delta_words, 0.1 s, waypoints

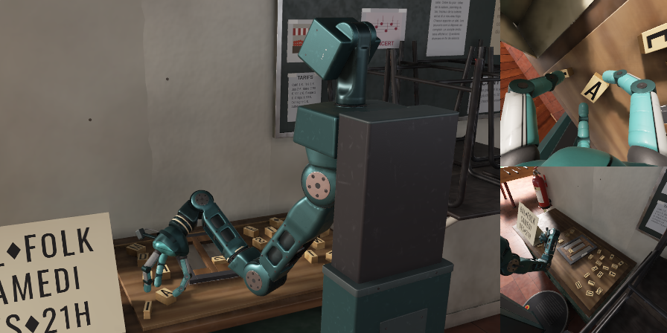R -231 706 1286, -24 94 -26, 63 35 69, 69, tips 0 -43 153, 37 21 153, -37 21 152. Base. Camera 765, 0 28 96, 100 -1 0

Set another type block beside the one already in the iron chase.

R down 15 close 3t500503500i497499500m502499500 B500500500
